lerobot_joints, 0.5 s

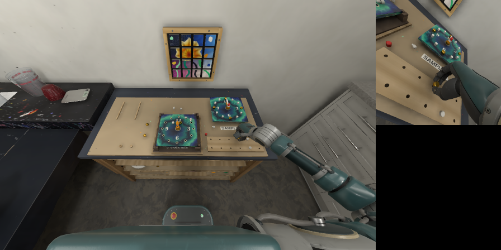R joints 10 65 -32 113 33 -53 44, 480 -292 846, 1 0 -100, 100 1 1, 10, tips 15 35 124, 23 61 125, 6 59 125, -10 43 56, -22 41 51. Torso joints 743. Base. Head 0 54. Camera 125 -5 1455, 59 0 -81, 0 -100 0
{"j1.pos": 9.8, "j2.pos": 64.7, "j3.pos": -31.6, "j4.pos": 113.1, "j5.pos": 33.2, "j6.pos": -53.2, "j7.pos": 44.2, "grip.pos": 10, "thumb_x.pos": 15.4, "thumb_y.pos": 34.8, "thumb_z.pos": 124.3, "index_x.pos": 23.3, "index_y.pos": 60.6, "index_z.pos": 125.1, "middle_x.pos": 5.7, "middle_y.pos": 59.1, "middle_z.pos": 125.3, "ring_x.pos": -10.1, "ring_y.pos": 43.2, "ring_z.pos": 55.7, "little_x.pos": -21.9, "little_y.pos": 41.4, "little_z.pos": 51.3, "t1.pos": 743.3, "forward.pos": 0.0, "left.pos": 0.0, "turn_left.pos": 0.0, "pan.pos": -0.1, "tilt.pos": 53.9}

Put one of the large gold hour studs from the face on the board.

{"j1.pos": 9.5, "j2.pos": 63.8, "j3.pos": -32.0, "j4.pos": 112.2, "j5.pos": 32.3, "j6.pos": -52.5, "j7.pos": 44.0, "grip.pos": 0, "thumb_x.pos": 15.6, "thumb_y.pos": 46.9, "thumb_z.pos": 120.3, "index_x.pos": 23.0, "index_y.pos": 54.8, "index_z.pos": 123.3, "middle_x.pos": 5.6, "middle_y.pos": 52.5, "middle_z.pos": 122.4, "ring_x.pos": -10.2, "ring_y.pos": 43.5, "ring_z.pos": 55.4, "little_x.pos": -21.3, "little_y.pos": 40.5, "little_z.pos": 52.1, "t1.pos": 743.2, "forward.pos": 0.0, "left.pos": 0.0, "turn_left.pos": 0.0, "pan.pos": 0.0, "tilt.pos": 53.9}
